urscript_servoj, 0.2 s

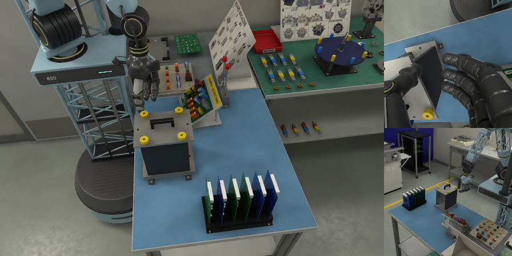R joints -38 11 20 144 -27 26 -79, 297 294 229, 13 -5 -99, -94 33 -13, 38, tips 0 -62 177, 30 -2 168, 0 -1 170, -30 -2 169. Torso joints 629. Base. Camera 1102 378 928, -66 7 -75, 14 99 -4
servoj([-0.6620, 0.1935, 0.3479, 2.5208, -0.4637, 0.4522, -1.3822])
rq_move(192)
set_thumb([0.000, -0.062, 0.177])
set_index([0.030, -0.002, 0.168])
set_middle([0.000, -0.001, 0.170])
set_ring([-0.030, -0.002, 0.169])
set_torso([0.629])
set_base([0.000, 0.000, 0.0000])

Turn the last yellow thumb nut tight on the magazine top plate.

servoj([-0.7076, 0.2105, 0.3670, 2.4988, -0.4656, 0.4692, -1.3290])
rq_move(215)
set_thumb([0.000, -0.048, 0.175])
set_base([0.000, 0.000, 0.0002])
